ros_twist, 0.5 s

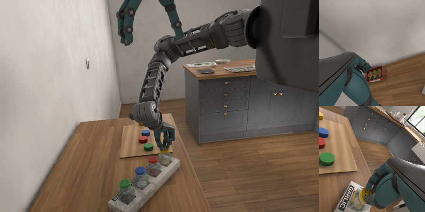R 303 -373 116, 0 0 -100, -90 -43 0, 12, tips 15 33 124, 24 60 125, 6 60 125, -10 40 66. L 455 -60 574, 0 0 -100, -100 0 0, 96, tips 15 12 123, 21 -106 124, 4 -106 125, -13 -107 122. Base. Camera 639 349 591, -39 -85 -35, -90 43 -6

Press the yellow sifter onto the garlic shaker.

right_twist: {linear: {x: -0.003, y: 0.002, z: -0.020}, angular: {x: 0.00, y: 0.00, z: 0.00}}
right_gripper: {position: 0.012}
right_thumb: {thumb_x: 0.001, thumb_y: 0.004, thumb_z: 0.000}
right_index: {index_x: 0.000, index_y: 0.000, index_z: 0.000}
right_middle: {middle_x: 0.001, middle_y: -0.001, middle_z: 0.002}
right_ring: {ring_x: 0.000, ring_y: 0.000, ring_z: 0.000}
left_twist: {linear: {x: 0.000, y: 0.000, z: 0.000}, angular: {x: 0.00, y: 0.00, z: 0.00}}
left_gripper: {position: 0.096}
left_thumb: {thumb_x: 0.000, thumb_y: 0.000, thumb_z: 0.000}
left_index: {index_x: 0.000, index_y: 0.000, index_z: 0.000}
left_middle: {middle_x: 0.000, middle_y: 0.000, middle_z: 0.000}
left_ring: {ring_x: 0.000, ring_y: 0.000, ring_z: 0.000}
cmd_vel: {linear: {x: 0.000, y: 0.000}, angular: {z: 0.000}}
